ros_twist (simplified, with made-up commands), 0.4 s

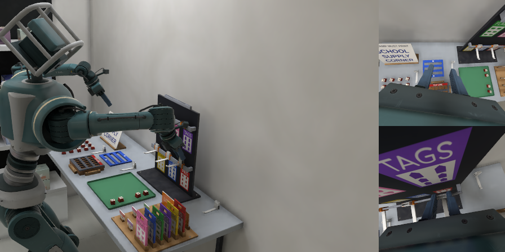R 581 -137 189, 51 -1 -86, -1 -100 0, 24. L 441 326 325, 55 -15 -82, -26 -97 0, 40. Base. Camera -289 -1354 866, 56 76 -34, 82 -57 7

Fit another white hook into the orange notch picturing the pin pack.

right_twist: {linear: {x: 0.000, y: 0.000, z: -0.021}, angular: {x: 0.00, y: 0.00, z: 0.00}}
right_gripper: {position: 0.018}
left_twist: {linear: {x: 0.000, y: 0.000, z: 0.000}, angular: {x: 0.00, y: 0.00, z: 0.00}}
left_gripper: {position: 0.040}
cmd_vel: {linear: {x: 0.000, y: 0.000}, angular: {z: 0.000}}
